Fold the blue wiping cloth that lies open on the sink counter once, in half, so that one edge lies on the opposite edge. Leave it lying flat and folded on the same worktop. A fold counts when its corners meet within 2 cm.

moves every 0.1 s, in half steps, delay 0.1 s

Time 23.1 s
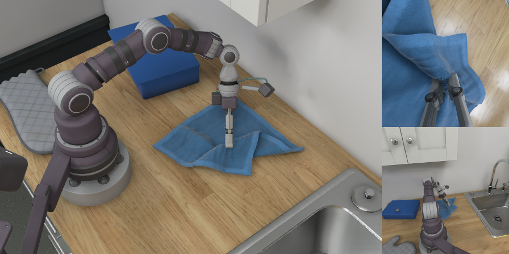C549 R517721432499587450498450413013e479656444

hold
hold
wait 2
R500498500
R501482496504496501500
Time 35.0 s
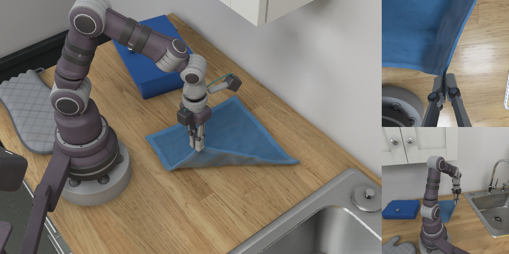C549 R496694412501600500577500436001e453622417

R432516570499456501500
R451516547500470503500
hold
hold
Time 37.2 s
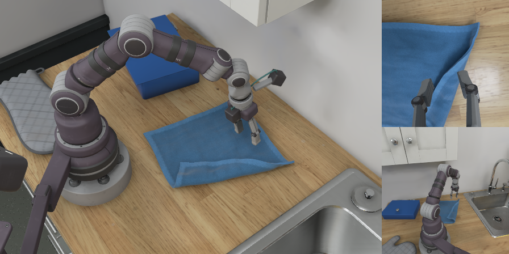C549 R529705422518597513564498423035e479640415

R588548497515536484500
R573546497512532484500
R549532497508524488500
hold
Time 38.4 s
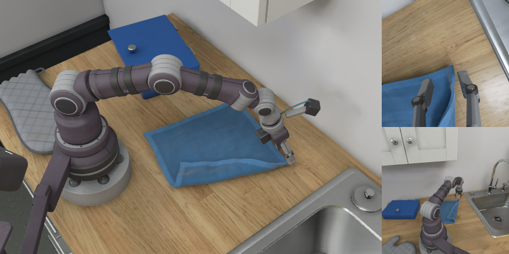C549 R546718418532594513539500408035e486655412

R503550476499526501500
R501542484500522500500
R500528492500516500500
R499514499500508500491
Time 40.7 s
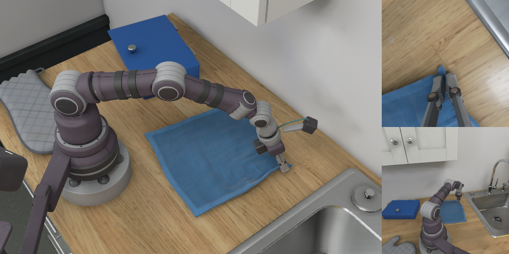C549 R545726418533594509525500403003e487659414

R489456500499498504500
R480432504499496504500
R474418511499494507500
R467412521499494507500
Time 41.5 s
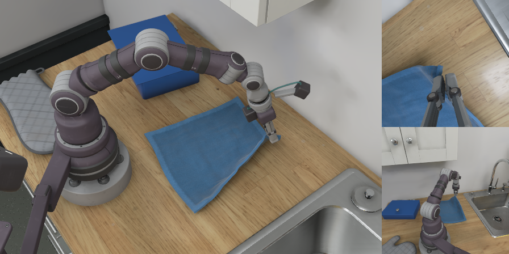C549 R536704425527596509531500405003e479640417

R453446571499494507500
R453460577501494501500
R455474578507492495500
R456486579508492491500
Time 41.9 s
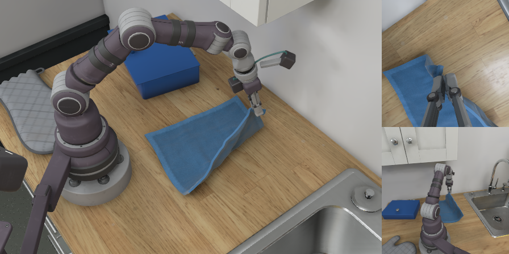C549 R529696437526596510534501406003e473633421

R458496584508492494500
R465506582504494498500
R474512575501494501500
R484512553
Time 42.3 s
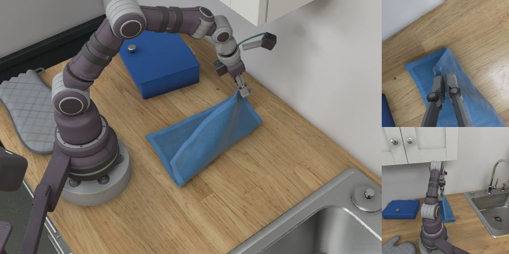C549 R523696450527595514537503407003e471631425

hold
hold
hold
hold
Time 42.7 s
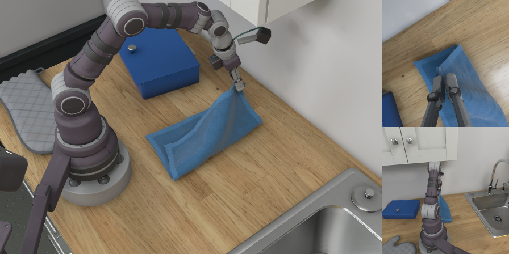C549 R522697454527595515538503408003e471632427

hold
R498508523499498504500
R498518547496496507500
R495536567493492510500
R494554577493492513500
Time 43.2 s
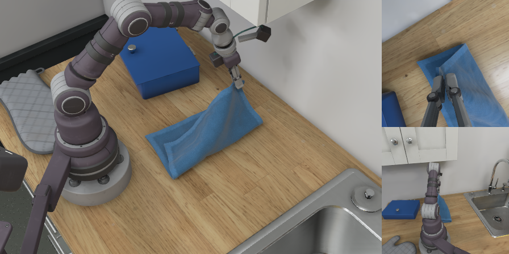C549 R522700459523596513540503408003e473635430

R494570574492490514500
R495580567492490514500
R494582554493490513500
R493576540495492512500
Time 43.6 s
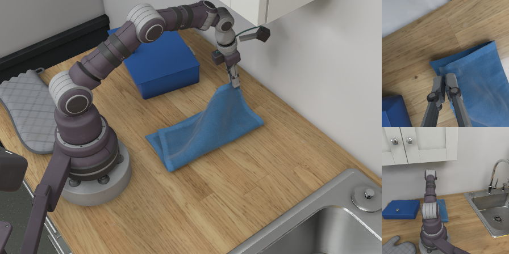C549 R521712470515598510544502410003e478648440

R494554524496494507500
hold
hold
hold
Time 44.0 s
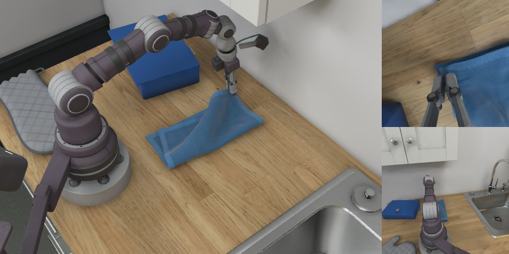C549 R520718473512599508547502412003e479655443

hold
hold
R492510509499500501500
R485520513499500504500
R482528513
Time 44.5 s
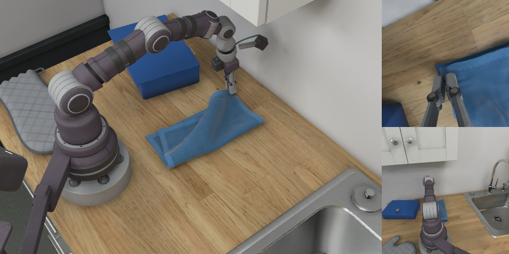C549 R519720474511599508547502412003e478656444

R488528510499500504532
R493520505
hold
hold
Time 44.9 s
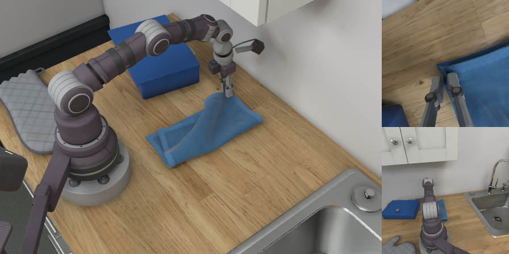C549 R518723475509599507546502411013e478659445

R500502500
hold
hold
hold
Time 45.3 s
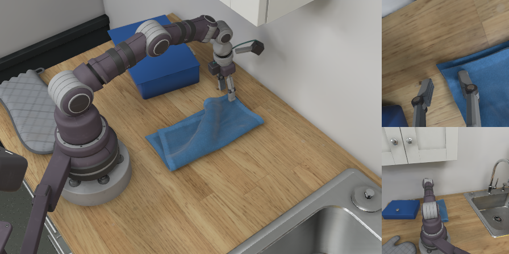C549 R518724475509599507547502412035e478659445

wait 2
R499474499500496500500
R497452497497490500500
R491444495497478500500
R487452491497466500500
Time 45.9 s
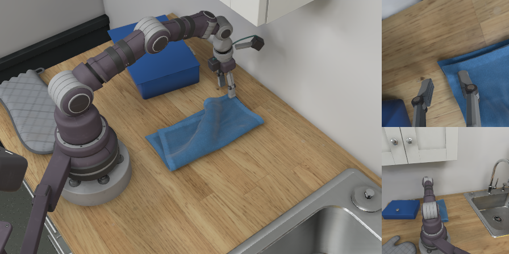C549 R517718475509599507551502414035e478655445

R480464484496456502500
R474472478496452502500
R464478472496452502500
R455484466496452502500
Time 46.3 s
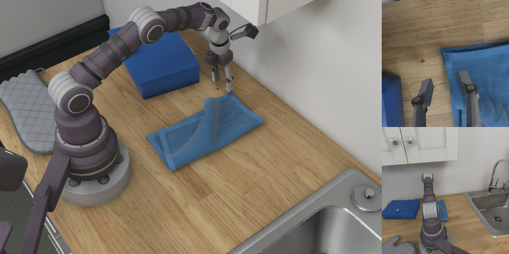C549 R513713472506600507571500429035e476647442

R445488460496452502500
R437492456494452503500
R430494449494452503500
R424498443494452503500
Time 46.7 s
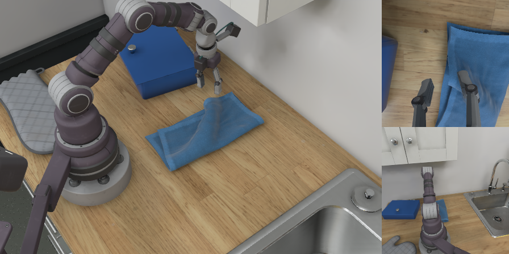C549 R504711465504600506587499451035e471637438

R420502439496452502500
R417504439494452500500
R417508439494452500500
R419510441493452502500
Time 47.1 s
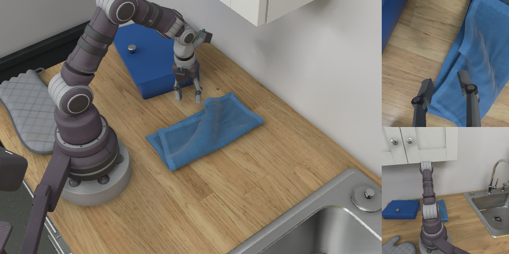C549 R491711456503600504597498476035e464629433

R426514445494452503500
R435516453494452503500
R448520462494452503500
R462520473494454503500
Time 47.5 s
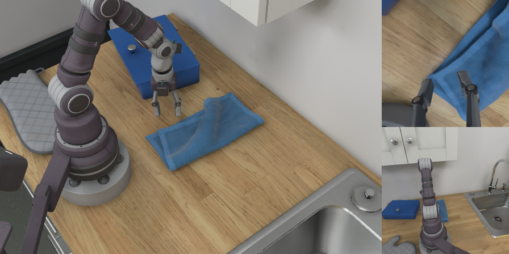C549 R480714448501600502600499503035e460626431

R478516482496466502500
hold
hold
hold
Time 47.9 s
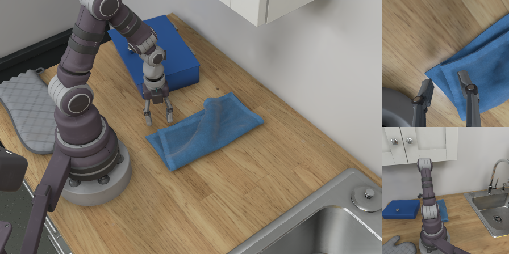C549 R477716446500600500598500518035e460626431

hold
hold
R501522493500498500500
R504542487
R502550486500498500500
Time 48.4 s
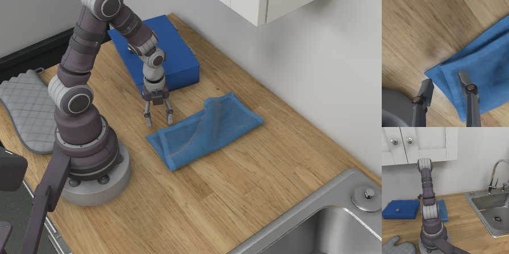C549 R477719445500600500598500519035e462628432

R501544490500498500500
R501530496
R501516499500498500491
R504506501
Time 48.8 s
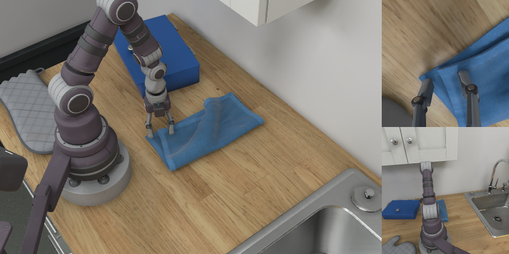C549 R477724443500600500598500520035e466631435

R507502501500500500483
R511500502
R511500502500500500478
R514500502
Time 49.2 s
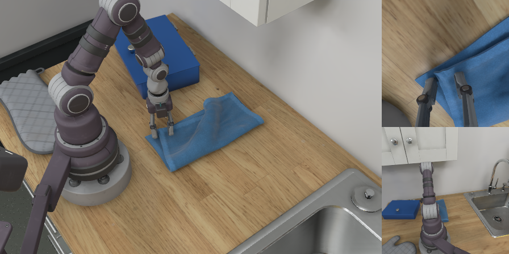C549 R479725444500600500598500520016e467632435

R513500504
R510500501
hold
hold
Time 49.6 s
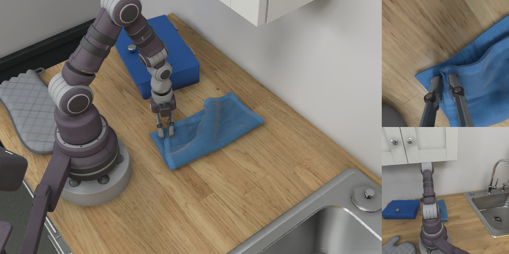C549 R481725444500600500598500520009e467632435

R500500500500500500495
R500500500500500500495
hold
hold
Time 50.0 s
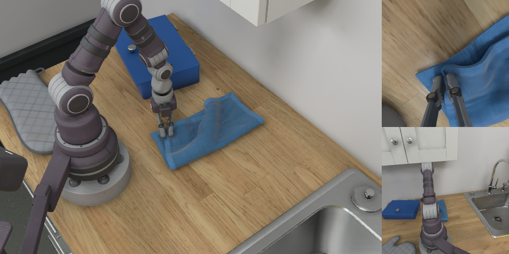C549 R481725444500600500598500520002e467632434

hold
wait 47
R490492496500488500500
R479484494500478500500
R467480489500470500500
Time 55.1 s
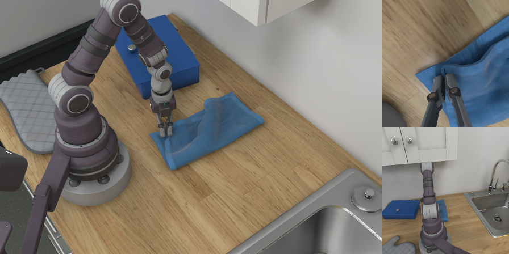C549 R479724444500600500597500525002e466631434

R461484486500468500500
R457492485500470500500
R458498486500474500500
R468500490500482500500
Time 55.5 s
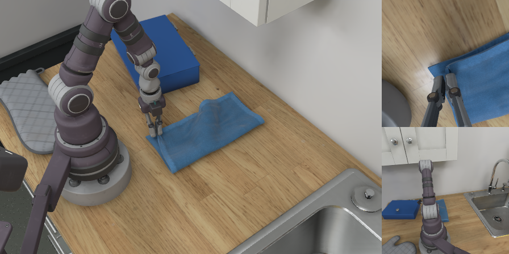C549 R473722441500600500591500541002e463628433

hold
hold
hold
hold
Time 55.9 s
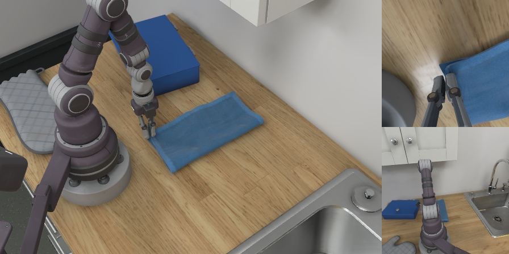C549 R471722441500600500590500544002e462628433

R499506499
R499508499499500501529
R499508499
hold
hold
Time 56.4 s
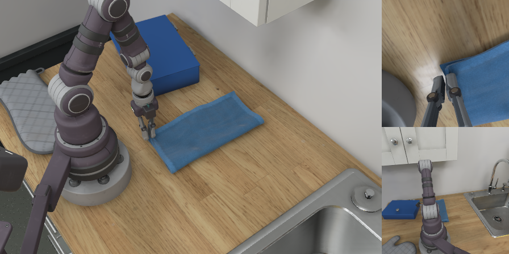C549 R470723440500600500590500544007e463629433

hold
hold
hold
hold
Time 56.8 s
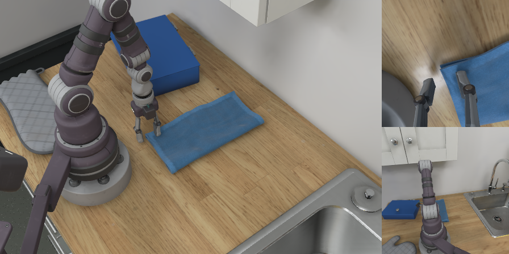C549 R470723440500600500590500544031e463629433

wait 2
R503478500
R504456498500500500524
R508432497
R514418494
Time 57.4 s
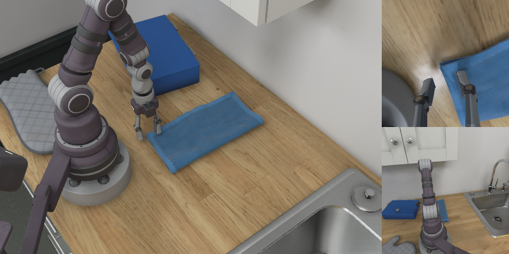C549 R471719440500600500590500544033e458625430

R524412492
R531412490
R535422489
R535434489
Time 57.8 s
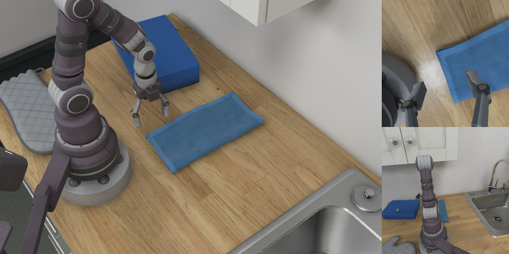C549 R475705439500600500590500544055e448621422

R526456489500500500500
hold
hold
R503498500
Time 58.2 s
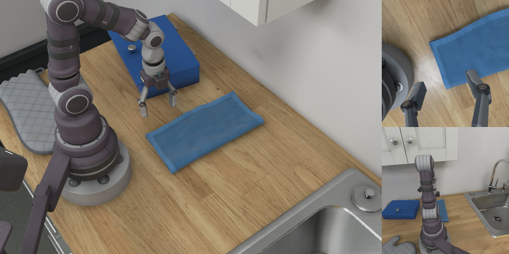C549 R479698438500600500590500545055e446620420

hold
hold
hold
hold
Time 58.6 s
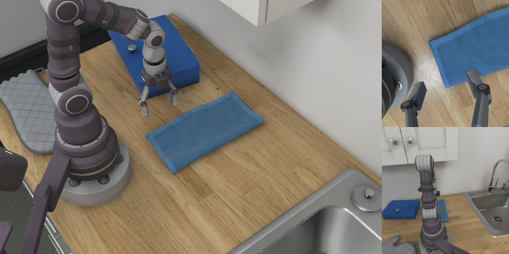C549 R479698438500600500590500545055e446620420

hold
hold
hold
hold
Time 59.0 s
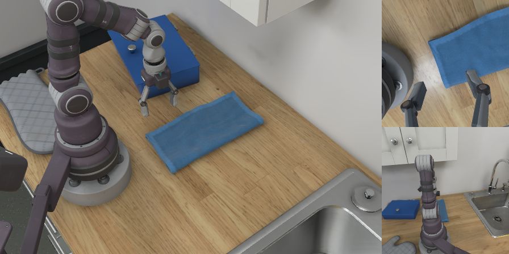C549 R479698438500600500590500545055e446620420

done
